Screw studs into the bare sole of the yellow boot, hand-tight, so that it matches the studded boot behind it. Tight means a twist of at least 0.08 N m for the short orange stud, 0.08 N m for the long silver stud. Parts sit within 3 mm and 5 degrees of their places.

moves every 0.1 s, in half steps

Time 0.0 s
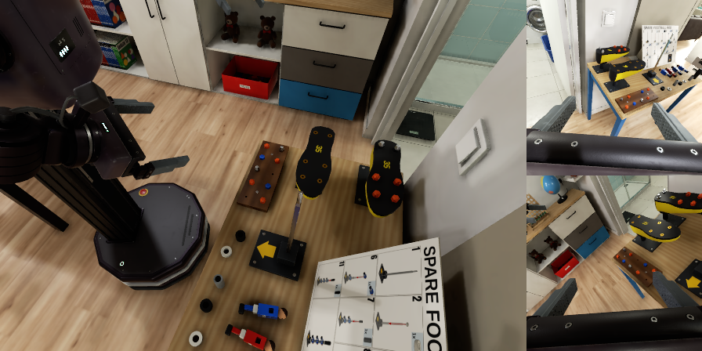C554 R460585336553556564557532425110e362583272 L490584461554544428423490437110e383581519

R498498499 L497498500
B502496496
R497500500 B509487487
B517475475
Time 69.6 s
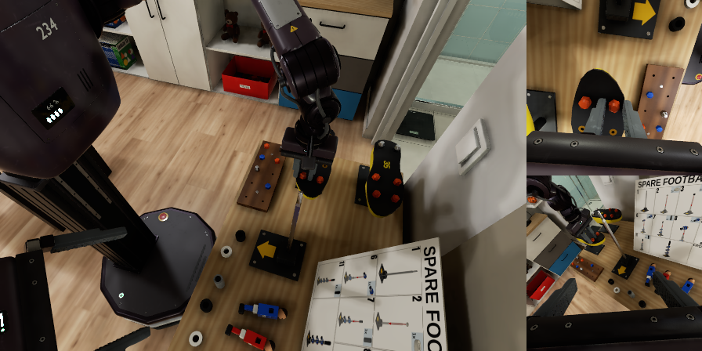C554 R463585274567556548536533412110e352584238 L526632347500600500401500517024e490534407

L499498502500392500500
L499500502500392500500
L499500502500392500500e503516500
L498498503500392500500e501502496
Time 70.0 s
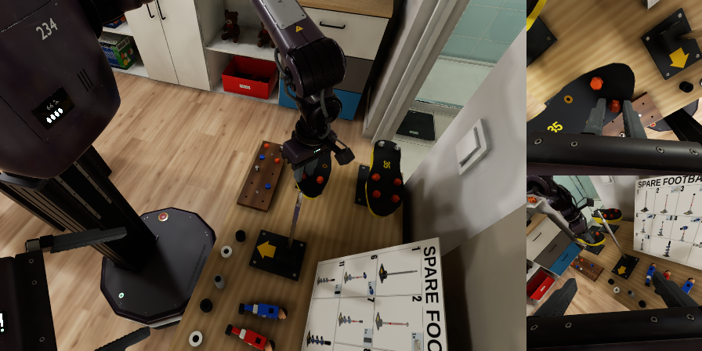C554 R463585274567556548536533412110e352584238 L527632347500600500421500438024e491539409

L496498502500392500500e501502496
L499498502500392500500e501502496
L499498502498392499500e500496497
L499498502498392499500e501502496
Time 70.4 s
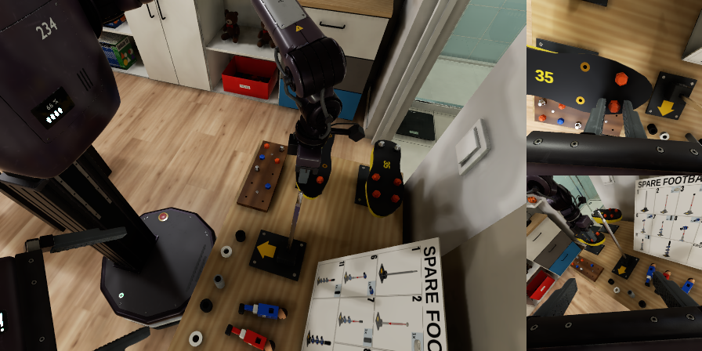C554 R463585274567556548536533412110e352584238 L526632347500600500493500400024e491539409

L498500503500392500500e501504496
L498500503500390500500e501504496
L499498502500392500500e500498493
L499498502499392502500e501502496
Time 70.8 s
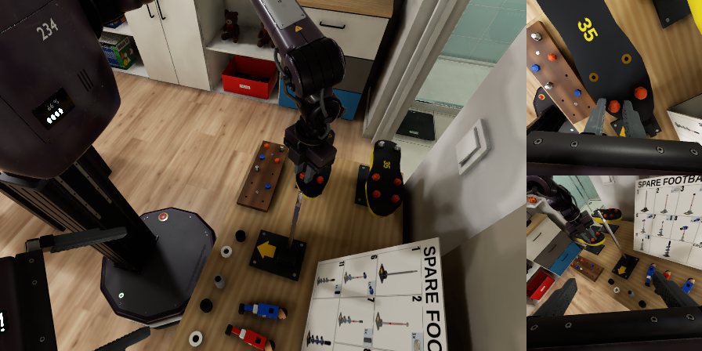C554 R463585274567556548536533412110e352584238 L526632348500600500570500428024e491539409

L499498502500392500500e501502496
L498500503500398500484e501506498
L498498503500438500500
L498500503500480500500
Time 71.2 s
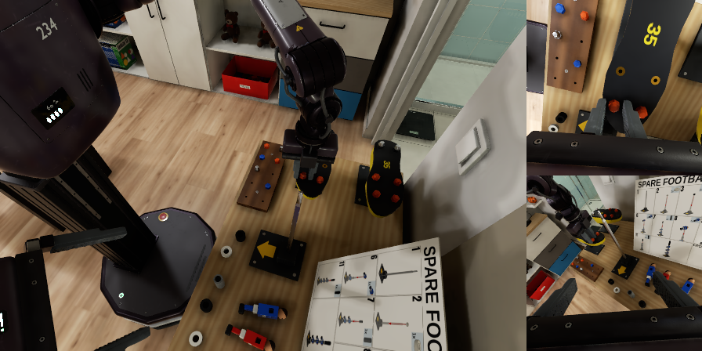C554 R463585274567556548536533412110e352584238 L526632347500600500599500488024e491540409

hold
hold
hold
L499498502500508500500
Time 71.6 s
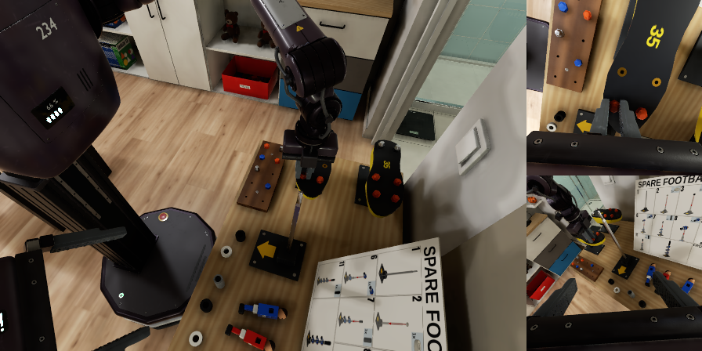C554 R463585274567556548536533412110e352584238 L526632348500600500599500489014e491540409

L499500502498546499500
L499500502498584499500
L499500502500602500500e495472487
L499498502500606500500
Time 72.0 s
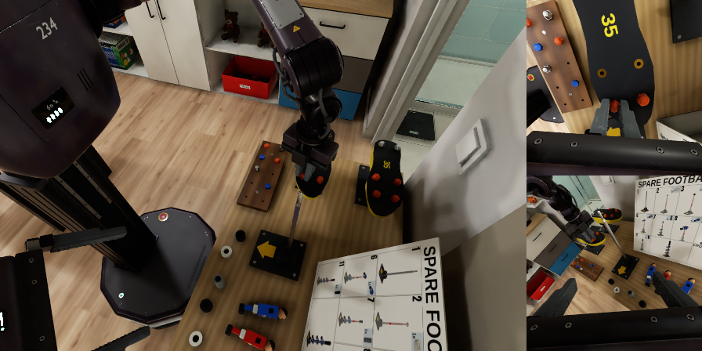C554 R463585274567556548536533412110e352584238 L526632347500600500573500432014e491536408

L499498502500606500500
L499500502500604500500
L499498502498604499500
L499498502498606499500
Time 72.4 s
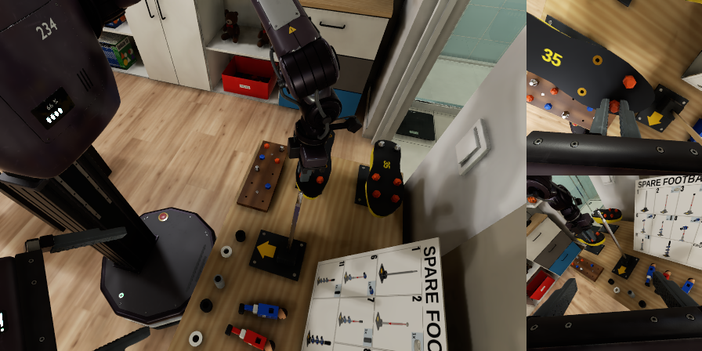C554 R463585274567556548536533412110e352584238 L526632347500600500501500400014e489531405

L498498503501606498500e500498497
L498498503501604498500
L498498503500604500500e501504498
L498498503500606500500
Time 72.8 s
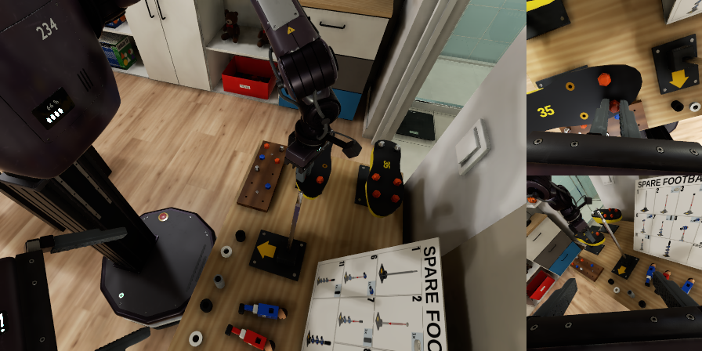C554 R463585274567556548536533412110e352584238 L526632347500600500428500431014e489530405

L498498503500604500500e501502496
L498498503500606500500e502506497
L498498503500606500500e502506497
L498498503500604500500e501502496
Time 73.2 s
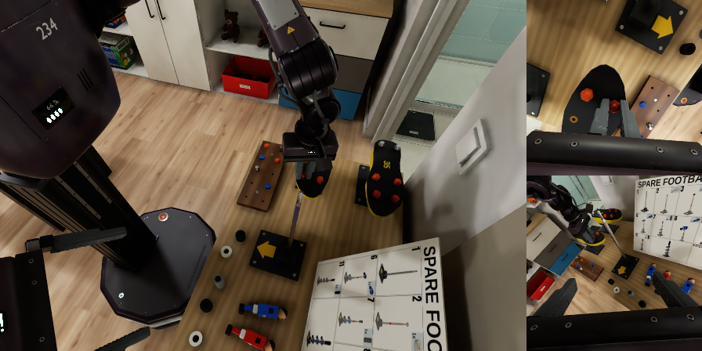C554 R463585274567556548536533412110e352584238 L526632347500600500400500505014e489530405

L498498503500604500500e501502496
L499498504500604500500e500500493
L500498503500590500500
L500498503500572500500
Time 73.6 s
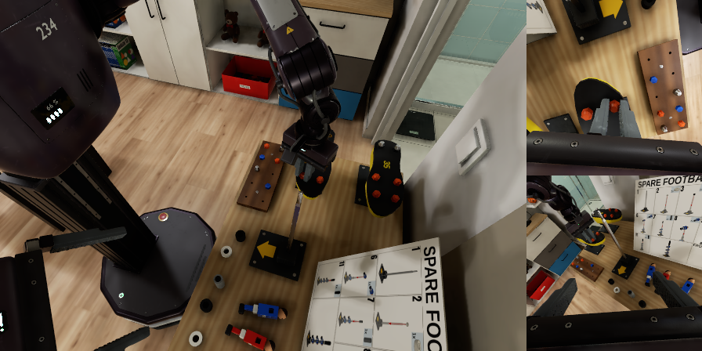C554 R462585274567556548536533412110e352584238 L526632347500600500428500570014e489529405

L500498503500558500500
L500498503501544498500
L499498502501526498500
hold
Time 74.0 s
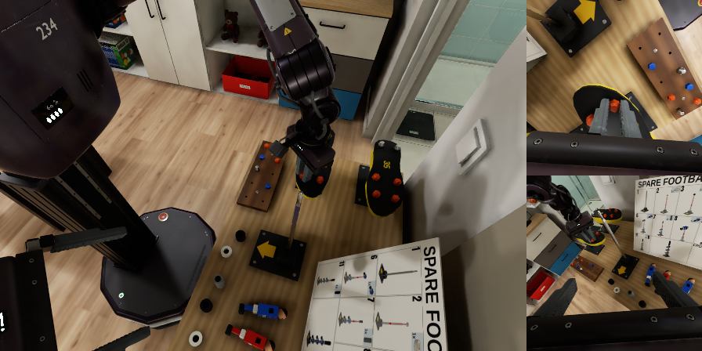C554 R463585274567556548536533412110e352584238 L526632348500600500449500586016e488527403

hold
L498498503498500499510
L498498503500500500509
hold
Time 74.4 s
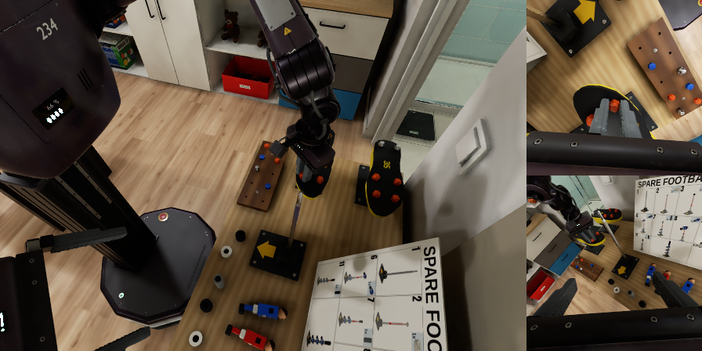C554 R463585274567556548536533412110e352584238 L526632348500600500449500586015e488527403

hold
hold
hold
L499498502498496499500
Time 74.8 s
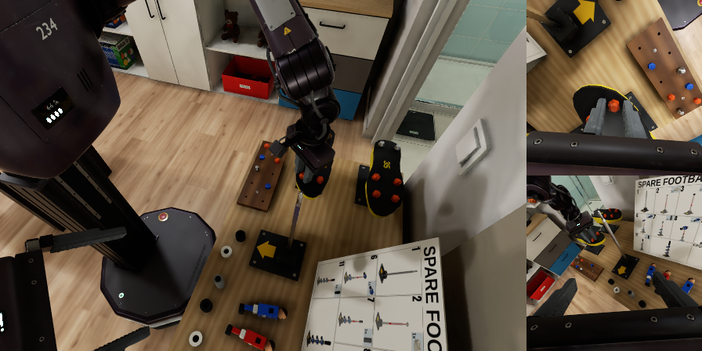C554 R463585274567556548536533412110e352584238 L526632348500600500449500586024e488527403

L499490502495476494500
L497480505491450489500
L492468519484424484500
L488460535478404482500
